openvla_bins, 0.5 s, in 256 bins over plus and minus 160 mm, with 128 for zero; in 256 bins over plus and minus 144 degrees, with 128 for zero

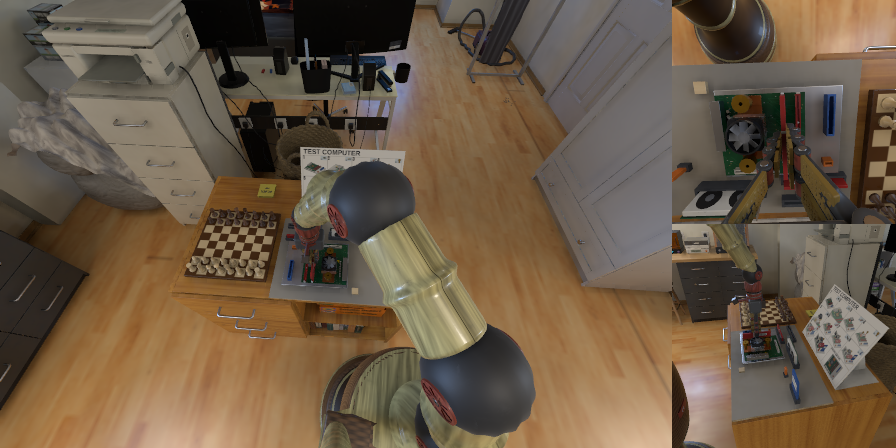R -85 131 961, 0 55 83, -100 -5 3, 6. Camera 964, 0 -55 -84

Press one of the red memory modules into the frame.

128 129 129 128 128 128 0
